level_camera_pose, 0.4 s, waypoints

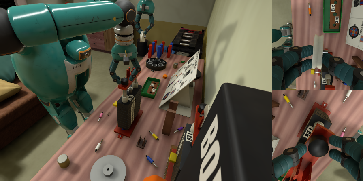R -31 308 495, 1 100 6, -98 2 -19, 33, tips 0 -25 145, 12 25 147, -12 25 147. L 48 209 824, -4 100 2, 92 4 -38, 9, tips 0 13 145, 12 -13 146, -12 -13 146. Base. Camera 623, 3 60 80, 100 -4 0
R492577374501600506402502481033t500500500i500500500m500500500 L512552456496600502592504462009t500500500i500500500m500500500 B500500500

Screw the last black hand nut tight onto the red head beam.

R492577374501600507401502485011t500503501i500494500m500495500 L512552456496600502592504462000t500485494i500511496m500512495
